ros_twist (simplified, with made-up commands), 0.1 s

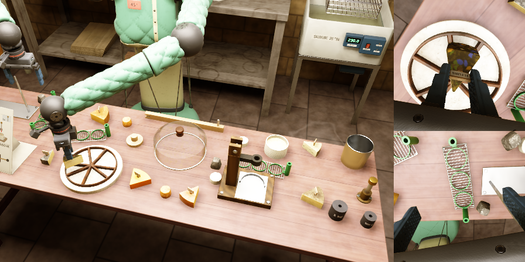R 608 -414 224, 0 0 -100, 0 -100 0, 110. L 882 -181 115, 1 0 -100, -96 -27 -1, 26. Base. Camera 1754 325 1093, -72 -4 -69, -6 100 1

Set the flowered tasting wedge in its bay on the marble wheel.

right_twist: {linear: {x: 0.000, y: 0.000, z: 0.000}, angular: {x: 0.00, y: 0.00, z: 0.00}}
right_gripper: {position: 0.110}
left_twist: {linear: {x: -0.010, y: -0.005, z: -0.020}, angular: {x: 0.00, y: 0.00, z: 0.00}}
left_gripper: {position: 0.023}
cmd_vel: {linear: {x: 0.000, y: 0.000}, angular: {z: 0.00}}
